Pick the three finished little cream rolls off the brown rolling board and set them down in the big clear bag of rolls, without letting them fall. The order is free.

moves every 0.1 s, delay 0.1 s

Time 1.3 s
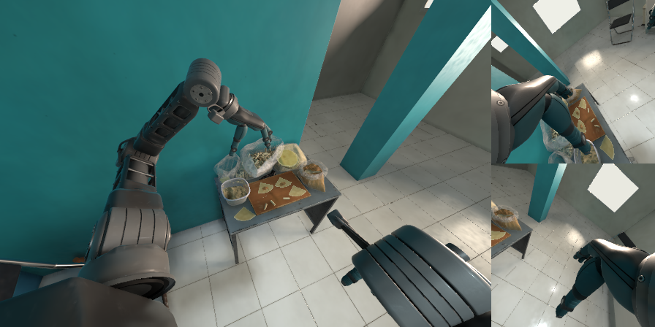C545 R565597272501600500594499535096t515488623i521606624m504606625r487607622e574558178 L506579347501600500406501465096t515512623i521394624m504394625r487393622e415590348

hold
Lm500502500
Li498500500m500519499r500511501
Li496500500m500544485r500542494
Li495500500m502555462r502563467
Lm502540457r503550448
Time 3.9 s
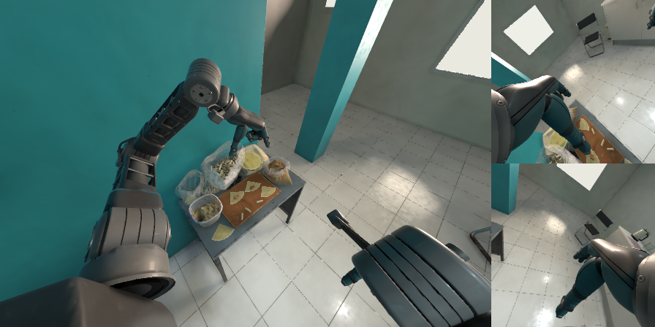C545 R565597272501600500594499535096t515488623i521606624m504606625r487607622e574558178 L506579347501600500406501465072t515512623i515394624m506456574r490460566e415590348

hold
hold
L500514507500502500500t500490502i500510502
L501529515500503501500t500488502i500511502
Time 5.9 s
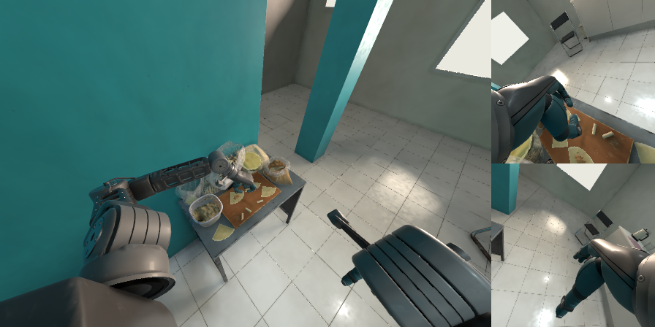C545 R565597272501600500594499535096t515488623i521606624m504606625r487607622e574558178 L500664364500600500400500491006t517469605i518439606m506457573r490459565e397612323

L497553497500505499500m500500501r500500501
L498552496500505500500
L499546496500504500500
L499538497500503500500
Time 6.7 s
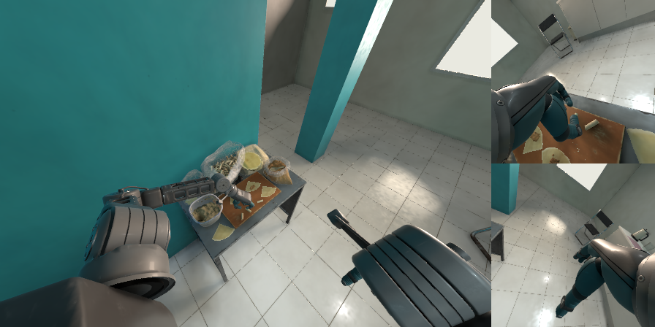C545 R565597272501600500594499535096t515488623i521606624m504606625r487607622e574558178 L498695363500600500400500501011t517471606i518435608m506456574r490460566e402620321

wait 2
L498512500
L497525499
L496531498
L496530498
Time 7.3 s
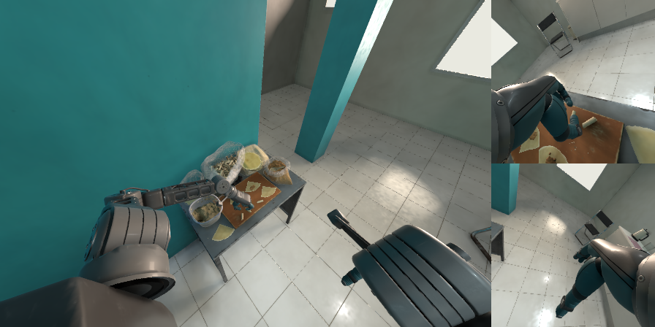C545 R565597272501600500594499535096t515488623i521606624m504606625r487607622e574558178 L498700362500600500400500501011t517471606i518435608m506456574r490460566e403622320

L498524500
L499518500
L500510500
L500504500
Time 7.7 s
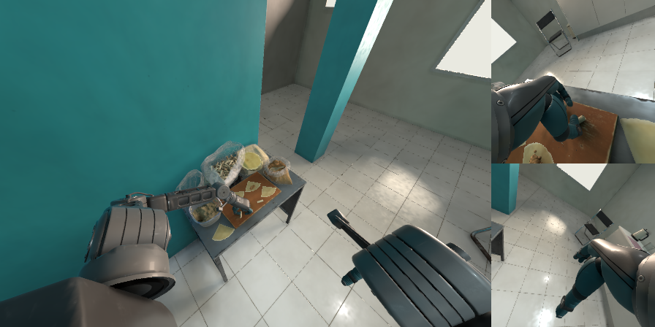C545 R565597272501600500594499535096t515488623i521606624m504606625r487607622e574558178 L496710362500600500400500501011t517471606i518435608m506456574r490460566e405626319

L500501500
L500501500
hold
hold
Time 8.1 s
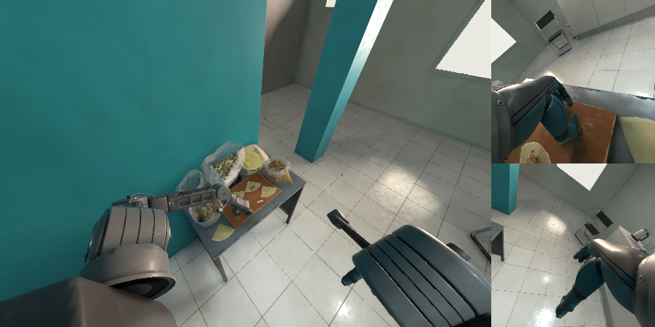C545 R565597272501600500594499535096t515488623i521606624m504606625r487607622e574558178 L496712362500600500400500500011t517471606i518435608m506456574r490460566e406626319

hold
L491496510
L483494520500500499500
L481498523
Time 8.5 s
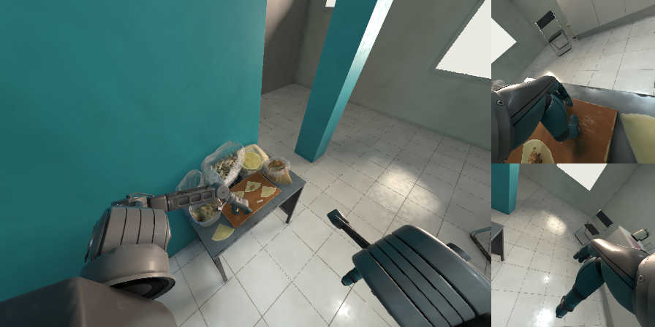C545 R565597272501600500594499535096t515488623i521606624m504606625r487607622e574558178 L494711364500600500400500500011t517471606i518435608m506456574r490460566e405626319

L484506518
L491507510
L497503504
L500500502
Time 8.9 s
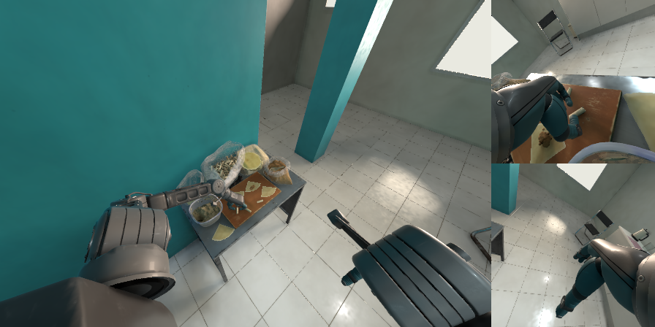C545 R565597272501600500594499535096t515488623i521606624m504606625r487607622e574558178 L489712371501600500400501500011t517471606i518435608m506456574r490460566e405626319

hold
hold
hold
L500506500
L501511500
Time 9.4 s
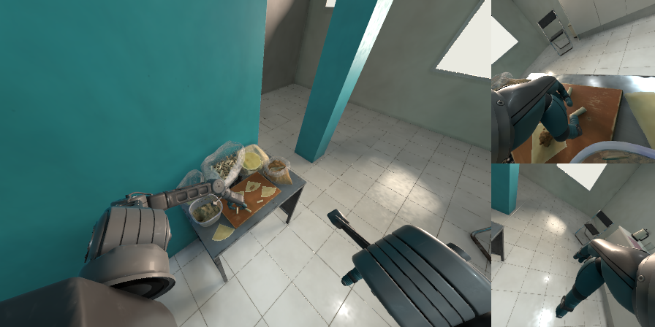C545 R565597272501600500594499535096t515488623i521606624m504606625r487607622e574558178 L489712371500600500400500500011t517471606i518435608m506456574r490460566e406626319

L501512499
L501508499
L500504500
hold
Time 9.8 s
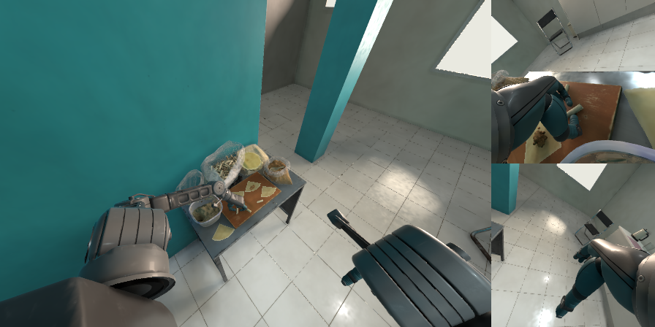C545 R565597272501600500594499535096t515488623i521606624m504606625r487607622e574558178 L489716371500600500400500500011t517471606i518435608m506456574r490460566e408628319

hold
Li499500500
hold
hold
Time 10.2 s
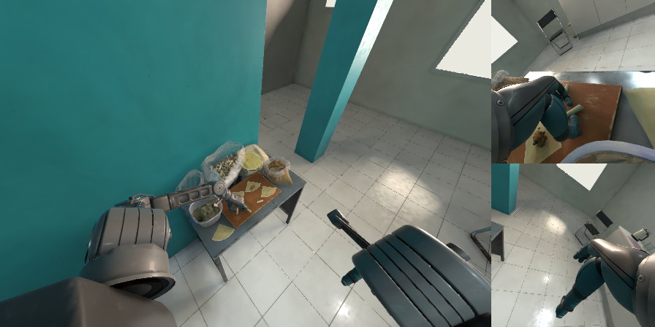C545 R565597272501600500594499535096t515488623i521606624m504606625r487607622e574558178 L489716371500600500400500500010t517471606i518435607m506456574r490460566e408628319

L499500500
L499499500t500495500i500504500
hold
Li500505500
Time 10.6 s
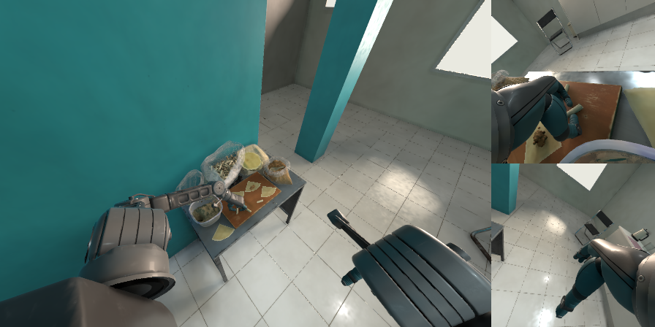C545 R565597272501600500594499535096t515488623i521606624m504606625r487607622e574558178 L489716371500600500400500500007t517469606i518437608m506456574r490460566e407628319

Lt500498500i500505500
Li501505500
Lt500501500i501505500
Lt500502500i500501500
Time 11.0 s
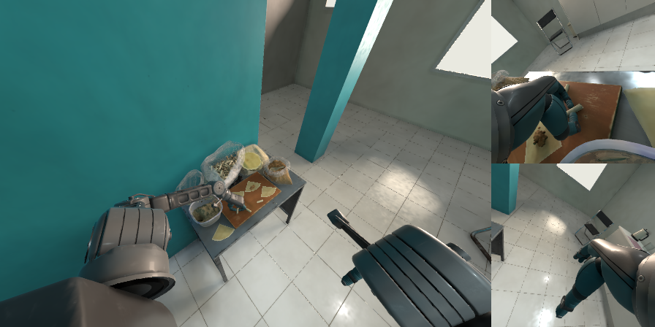C545 R565597272501600500594499535096t515488623i521606624m504606625r487607622e574558178 L489716371500600500400500500002t517466606i518442608m506457574r490460566e407628319

Lt500500499i500500499m500500499r500500498
Lm500500497r500500497
Lt500497499i500502499r500500497
Lm500500497r500500498
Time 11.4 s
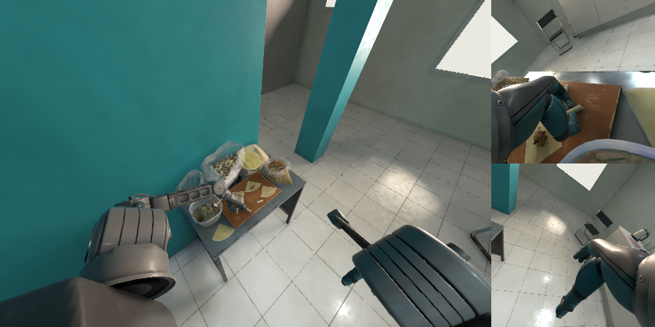C545 R565597272501600500594499535096t515488623i521606624m504606625r487607622e574558178 L489716371500600500400500500002t517467606i519443607m506456572r490460564e407628319

Lr500500498
hold
L500498500m500500499
L500492500
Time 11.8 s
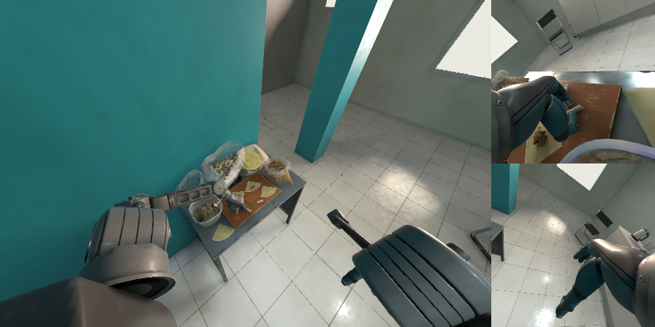C545 R565597272501600500594499535096t515488623i521606624m504606625r487607622e574558178 L489716371500600500400500500001t517466606i519443607m506456570r490460562e407628319

L500483501500499500500e492488505
L499473503500497501500e488483506
L498465507500494501500
L496458513500488500500
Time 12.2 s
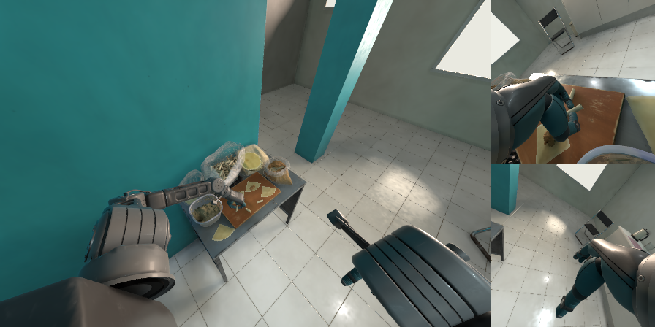C545 R565597272501600500594499535096t515488623i521606624m504606625r487607622e574558178 L489708372500600500400500497001t517465606i519443607m506456569r490460562e404624320

L495454518500483500500
L495453520500481500500
L495453521500481501500
L495454521500481501500
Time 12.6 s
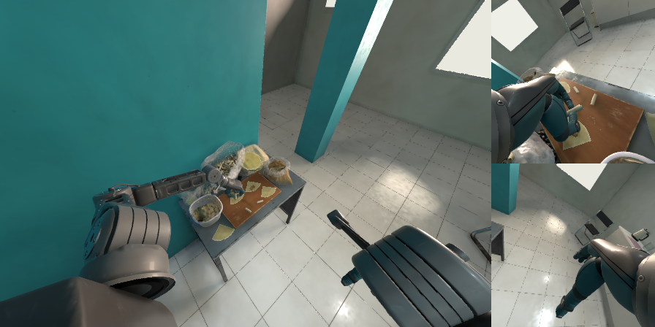C545 R565597272501600500594499535096t515488623i521606624m504606625r487607622e574558178 L487688379500600500403500474001t517465606i519443607m506456569r490460562e398616320

L494457523500481500500e498505493
L492462526500481500500e503511493
L490469529499481500500
L488475533500482500500
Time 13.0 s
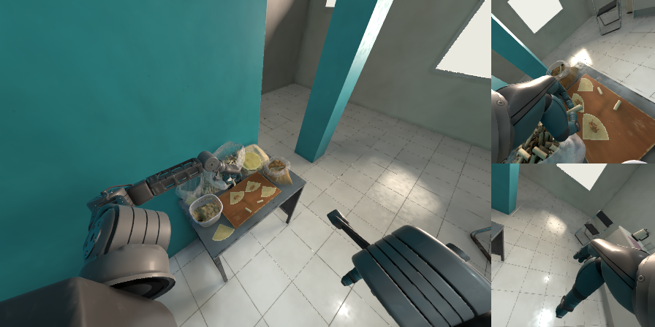C545 R565597272501600500594499535096t515488623i521606624m504606625r487607622e574558178 L484671389500600500414500449001t517465606i519443607m506456569r490460562e396616318

L486482538500481500500
L484489541500481501500
L483496543500481501500
L483502543500482500500
